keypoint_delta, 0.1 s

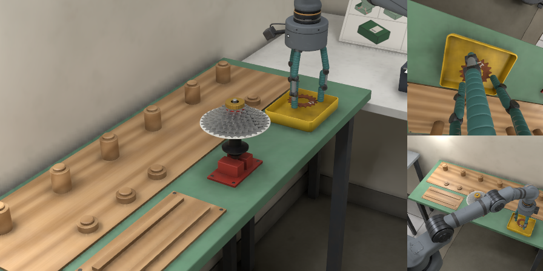R 224 732 1524, -1 100 0, 44 0 -90, 72. Base. Camera 775, -1 48 88, 100 3 0

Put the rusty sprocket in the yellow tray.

R500513499503500496499500504 B500500500
